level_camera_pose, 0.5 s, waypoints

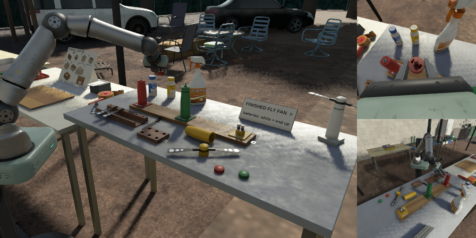R -91 343 1336, 16 67 72, 98 1 -22, 38. Base. Camera 566, 0 41 91, 100 0 0
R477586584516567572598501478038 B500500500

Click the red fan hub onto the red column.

R453589600494560580600500507031
